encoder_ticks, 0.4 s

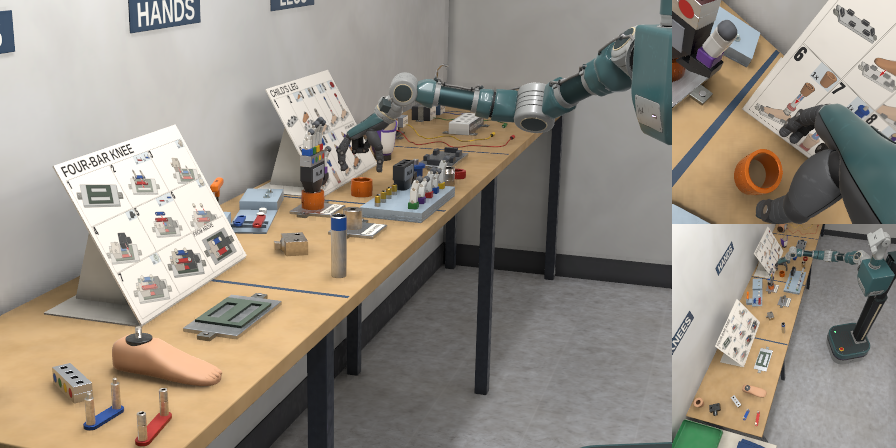R joints 40 52 -18 63 43 -63 14, 625 -533 854, -1 0 -100, 92 -39 -1, 76, tips 15 1 124, 23 92 126, 6 93 125, -10 40 66, -21 39 60. Torso joints 666. Base. Camera 881 2037 1408, -7 -96 -26, -100 7 0
2501,2637,1844,2767,2540,1326,2202,76,15,1,124,23,92,126,6,93,125,-10,40,66,-21,39,60,666,0,0,2048

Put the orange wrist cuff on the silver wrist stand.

2472,2617,1844,2741,2527,1379,2206,77,15,1,124,23,91,126,6,93,125,-10,40,66,-21,39,60,666,0,0,2048
